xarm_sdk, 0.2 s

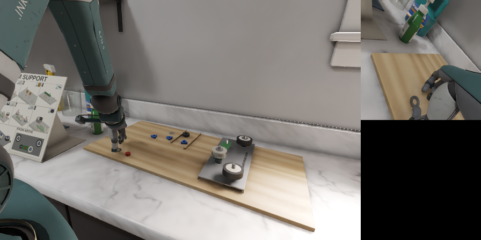R 461 317 22, 0 0 -100, 80 60 0, 21, tips 17 22 106, 17 72 107, 6 43 74. Base. Camera 83 -232 362, 76 55 -34, 59 -80 3
arm.set_servo_cartesian([461.1, 316.9, 21.7, -179.9, 0.0, 126.7])
arm.set_gripper_position(185)
arm.move_thumb(16.8, 21.6, 106.4)
arm.move_index(16.7, 71.7, 107.5)
arm.move_middle(6.2, 43.3, 74.1)
base.move(0.0, 0.0, 0.0)

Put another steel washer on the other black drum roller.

arm.set_servo_cartesian([461.1, 317.1, 9.5, -180.0, 0.0, 126.7])
arm.set_gripper_position(190)
arm.move_thumb(16.7, 21.5, 106.4)
arm.move_index(16.6, 71.6, 107.5)
arm.move_middle(6.2, 43.4, 73.8)
base.move(0.1, 0.0, 0.0)
